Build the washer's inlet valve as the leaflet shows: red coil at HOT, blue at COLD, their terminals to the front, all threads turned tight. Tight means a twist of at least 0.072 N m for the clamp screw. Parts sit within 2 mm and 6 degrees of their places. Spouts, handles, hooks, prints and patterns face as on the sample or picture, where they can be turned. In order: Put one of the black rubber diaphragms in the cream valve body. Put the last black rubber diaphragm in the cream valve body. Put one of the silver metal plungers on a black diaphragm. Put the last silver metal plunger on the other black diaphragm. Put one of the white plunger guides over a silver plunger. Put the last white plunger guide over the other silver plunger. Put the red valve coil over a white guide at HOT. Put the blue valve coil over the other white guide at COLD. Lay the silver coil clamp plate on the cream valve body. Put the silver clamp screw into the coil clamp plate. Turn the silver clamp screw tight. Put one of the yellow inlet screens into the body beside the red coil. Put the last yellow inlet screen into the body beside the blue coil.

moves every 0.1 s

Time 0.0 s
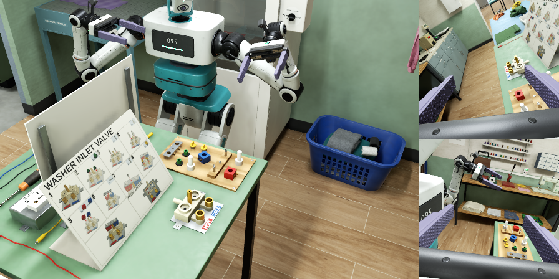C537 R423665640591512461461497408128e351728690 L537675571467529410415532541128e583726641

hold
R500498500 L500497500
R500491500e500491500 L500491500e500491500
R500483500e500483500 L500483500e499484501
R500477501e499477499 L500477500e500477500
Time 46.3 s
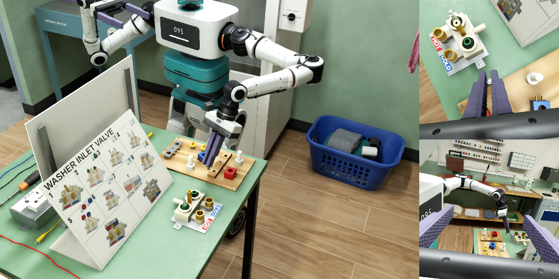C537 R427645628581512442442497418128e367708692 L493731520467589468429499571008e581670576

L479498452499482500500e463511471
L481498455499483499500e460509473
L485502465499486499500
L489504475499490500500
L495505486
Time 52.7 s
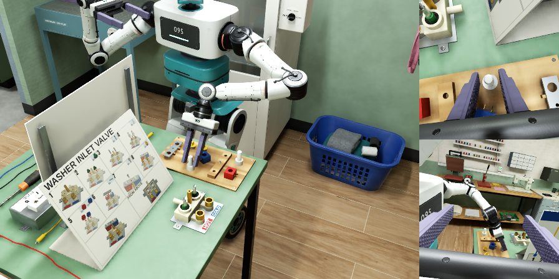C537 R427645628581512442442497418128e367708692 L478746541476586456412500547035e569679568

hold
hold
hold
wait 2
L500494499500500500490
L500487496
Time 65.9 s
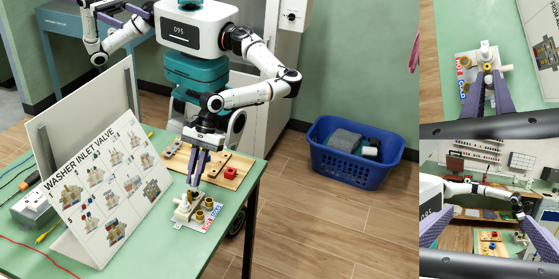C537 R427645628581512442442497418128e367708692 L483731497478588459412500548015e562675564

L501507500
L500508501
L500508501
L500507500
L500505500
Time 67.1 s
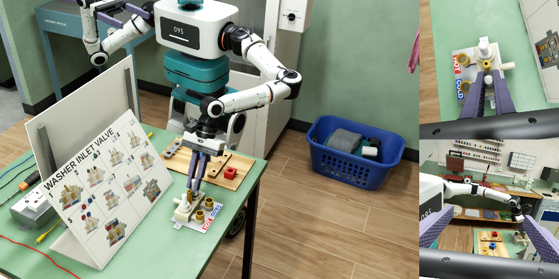C537 R427645628581512442442497418128e367708692 L483735497478588459412500548015e563676564

L501504499
L501502499
L500501500
L498501500
L498501501
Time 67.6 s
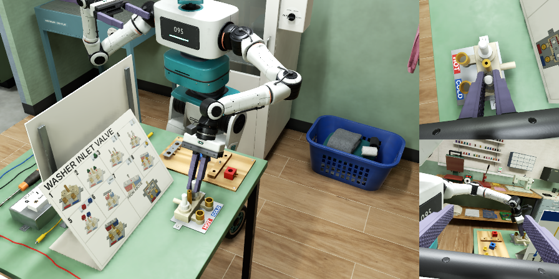C537 R427645628581512442442497418128e367708692 L483737497478588459412500548015e562677564

L500501502
L501502501
L501503500
L500504499
L500504499
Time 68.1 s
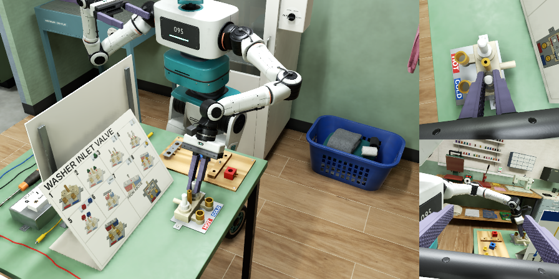C537 R427645628581512442442497418128e367708692 L483738497478588459412500547015e562677564

hold
hold
L500501500
L500500500500500500510
L500499500500500500509
hold
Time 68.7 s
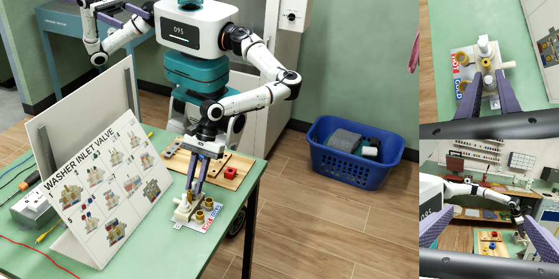C537 R427645628581512442442497418128e367708692 L483738497478588459412500548025e563677564

hold
L500499500500500500528
L500494500
L500486500
L500475500
L502469502
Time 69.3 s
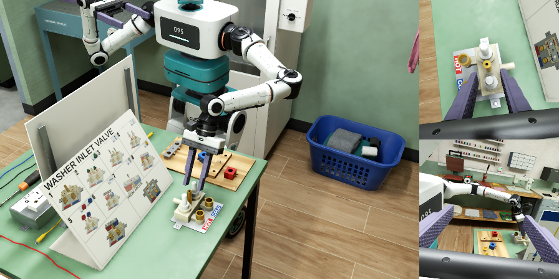C537 R427645628581512442442497418128e367708692 L483732497478588459412500547051e563675564

L507474508500499500500
L515485516
L524499525500499501500
L530512532499499501500
L533518535499498500500
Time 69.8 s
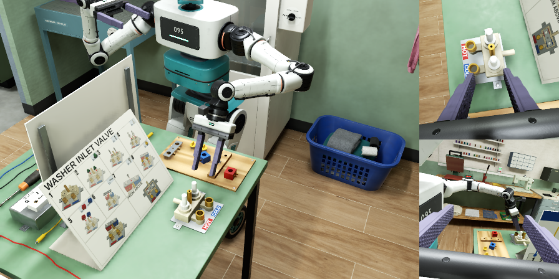C537 R427645628581512442442497418128e367708692 L493726508478588457411500546052e575672571

L534519536500498500500
L533518536500498501500
L532518535499498501500
L528518530
L521517523e515489522
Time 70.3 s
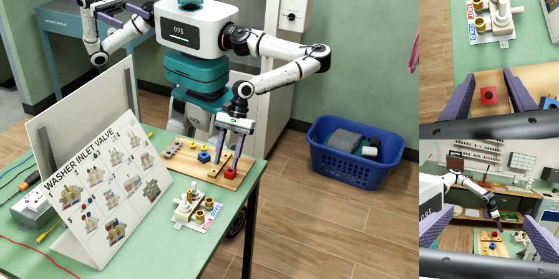C537 R427645628581512442442497418128e367708692 L511736527478586454410500543052e592663589

L512513513e509496513
L505508505500499500500
hold
L501501501
hold
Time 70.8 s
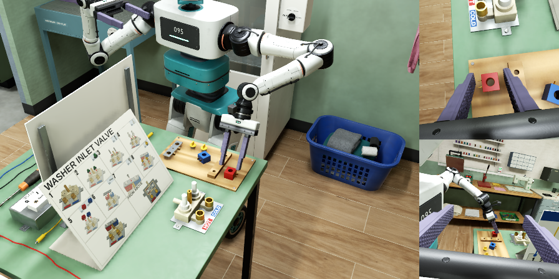C537 R427645628581512442442497418128e367708692 L514740531479586454409500542052e594661593

L500500500
L500501499
L500504499
L500507500
L500511500
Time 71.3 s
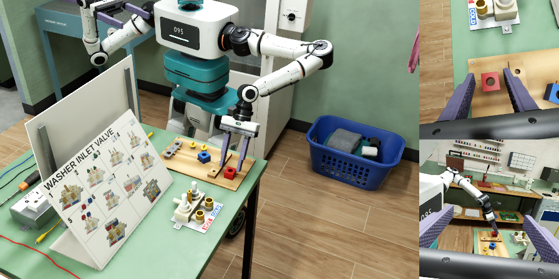C537 R427645628581512442442497418128e367708692 L514743531479586454409500542052e594662592

L500513500
L500511500
L500506501
L500502500
hold
hold
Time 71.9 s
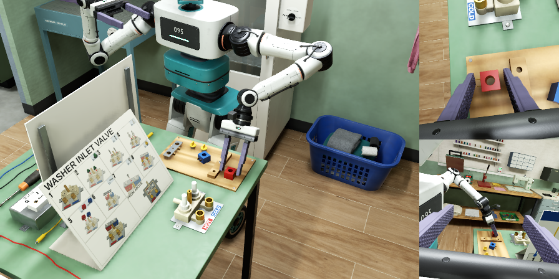C537 R427645628581512442442497418128e367708692 L514747531479586454409500542052e593662591

L500500500500500500476
hold
hold
hold
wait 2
L500501500499500500492
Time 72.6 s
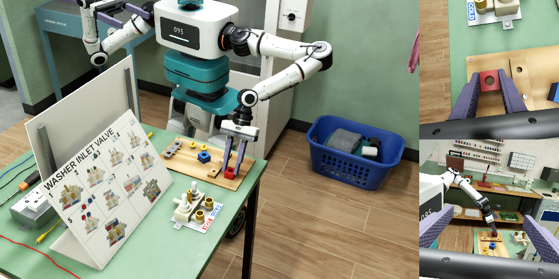C537 R427645628581512442442497418128e367708692 L514747531479586454409500542033e593662591

hold
hold
hold
L500495500
L499487500
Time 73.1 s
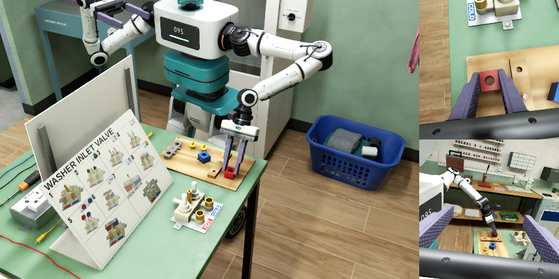C537 R427645628581512442442497418128e367708692 L514746531479586454409500542033e593662591

L497476498
L495470494
L489471484
L481476475
L474480468500501500500
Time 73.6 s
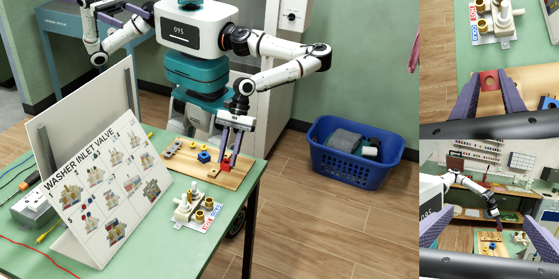C537 R427645628581512442442497418128e367708692 L509732524479586454409500542033e591664587

L470483464500501500500
L469484462
L470484462
L470483463499501500500e465507472
L470483463e463502474
